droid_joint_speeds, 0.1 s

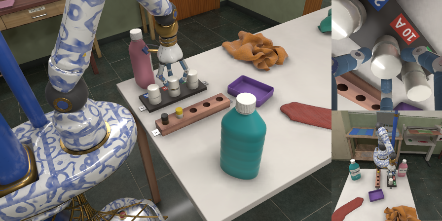R joints 25 23 46 121 -24 45 20, 427 91 81, 0 0 -100, 96 26 0, 47, tips 0 -32 147, 27 15 146, -28 16 146. Torso joints 586. Base. Camera 60 -683 669, 29 70 -65, 88 -47 -11

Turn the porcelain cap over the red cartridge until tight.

[0.41, 0.18, 0.51, -0.01, -0.34, 0.12, -0.99, 0.63, 0.000, 0.000, 0.000, 0.010, 0.005, 0.000, 0.000, 0.000, 0.000, -0.005, 0.000, 0.000, 0.00]
